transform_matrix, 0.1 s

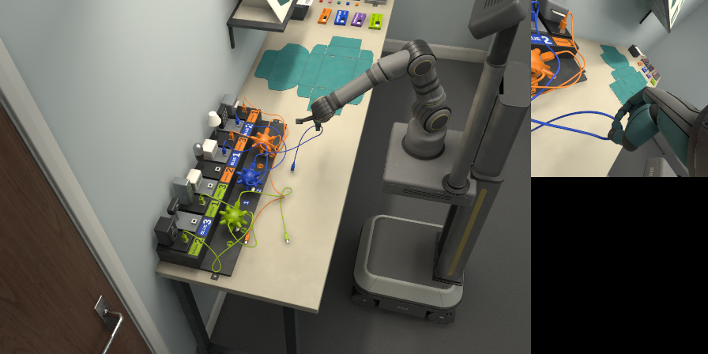R 428 74 174, 1 -2 -100, 24 -97 2, 0, tips 15 29 90, 16 41 92, 5 38 53. Base. Camera 156 1371 1491, 22 -60 -77, -96 -27 -7
matrix: 0.971 0.238 0.009 0.428 0.238 -0.971 -0.020 0.074 0.004 0.022 -1.000 0.174; gripper: 0.000; thumb: 0.015 0.029 0.090; index: 0.016 0.041 0.092; middle: 0.005 0.038 0.053
base: 0.000 0.000 0.000

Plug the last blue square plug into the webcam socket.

matrix: 1.000 0.022 0.005 0.432 0.022 -1.000 -0.003 0.069 0.005 0.003 -1.000 0.180; thumb: 0.015 0.034 0.088; index: 0.017 0.037 0.088
